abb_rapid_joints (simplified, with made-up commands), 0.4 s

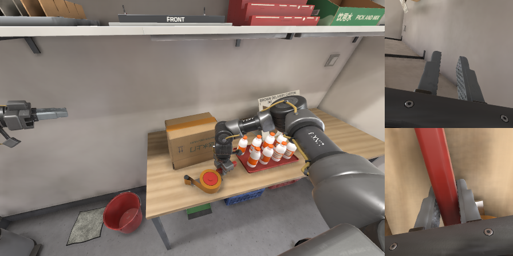R joints 91 34 -122 100 -66 -10 57, 502 -317 20, 3 -15 -99, -99 -15 0, 22. L joints 81 54 -56 76 -53 35 63, 674 304 409, 42 -87 -28, 90 43 0, 22. Torso joints 753. Base. Head -17 38. Camera 134 -26 662, 75 -23 -61, -30 -96 0
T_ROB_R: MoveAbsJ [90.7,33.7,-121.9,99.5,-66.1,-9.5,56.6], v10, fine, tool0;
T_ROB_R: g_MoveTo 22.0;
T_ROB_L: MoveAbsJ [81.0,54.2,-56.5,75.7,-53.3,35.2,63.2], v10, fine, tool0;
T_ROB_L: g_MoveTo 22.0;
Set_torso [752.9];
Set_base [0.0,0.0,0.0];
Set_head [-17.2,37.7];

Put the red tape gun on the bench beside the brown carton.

T_ROB_R: MoveAbsJ [90.7,33.7,-122.5,99.1,-65.0,-8.9,55.7], v20, fine, tool0;
T_ROB_R: g_MoveTo 54.9;
T_ROB_L: MoveAbsJ [81.4,54.1,-56.6,75.4,-53.5,35.2,63.3], v10, fine, tool0;
Set_torso [749.5];
